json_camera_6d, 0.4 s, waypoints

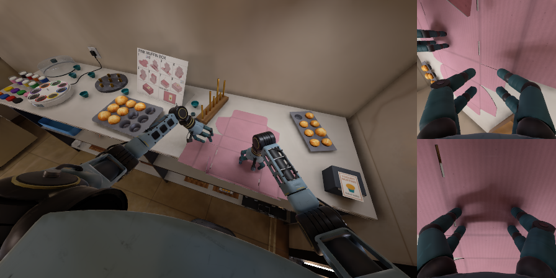R 223 123 739, 2 52 85, -95 -27 19, 82, tips 18 -49 131, 19 49 131, -19 47 131, -19 -47 132. L -7 -7 771, 59 48 65, -77 11 62, 35, tips 18 25 131, 19 -26 131, -19 -25 131, -19 26 131. Base. Head 18 55. Camera 693, 0 -57 -82
{"right": {"position": [0.223, 0.123, 0.739], "rotation": [-0.324, 0.810, -0.488, -0.946, -0.267, 0.186], "gripper": 0.082, "thumb": [0.018, -0.049, 0.131], "index": [0.019, 0.049, 0.131], "middle": [-0.019, 0.047, 0.131], "ring": [-0.019, -0.047, 0.132]}, "left": {"position": [-0.007, -0.007, 0.771], "rotation": [-0.232, 0.868, -0.438, -0.774, 0.108, 0.624], "gripper": 0.035, "thumb": [0.018, 0.025, 0.131], "index": [0.019, -0.026, 0.131], "middle": [-0.019, -0.025, 0.131], "ring": [-0.019, 0.026, 0.131]}, "base": [0.000, 0.000, 0.000], "head": [0.315, 0.959]}

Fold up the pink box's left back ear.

{"right": {"position": [0.223, 0.126, 0.743], "rotation": [-0.324, 0.813, -0.484, -0.946, -0.266, 0.188], "gripper": 0.079, "thumb": [0.019, -0.047, 0.131], "index": [0.019, 0.047, 0.132], "middle": [-0.019, 0.047, 0.131], "ring": [-0.019, -0.047, 0.131]}, "left": {"position": [-0.007, -0.033, 0.809], "rotation": [-0.235, 0.870, -0.433, -0.798, 0.081, 0.597], "gripper": 0.035, "thumb": [0.018, 0.025, 0.131], "index": [0.019, -0.027, 0.132], "middle": [-0.019, -0.025, 0.131], "ring": [-0.019, 0.025, 0.131]}, "base": [0.000, 0.001, 0.001], "head": [0.315, 0.959]}
